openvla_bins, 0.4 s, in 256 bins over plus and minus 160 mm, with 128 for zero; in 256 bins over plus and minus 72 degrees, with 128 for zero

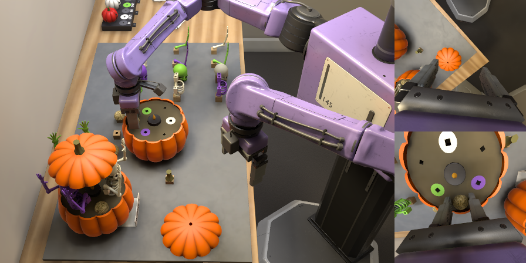R -182 -36 1308, 2 65 76, 3 76 -65, 39. L 98 70 998, 2 65 76, 54 63 -55, 94. Base. Camera 1100, -2 -65 -76

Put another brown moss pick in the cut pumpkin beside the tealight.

128 119 117 128 128 128 105 128 128 128 128 128 128 255 128 128 128
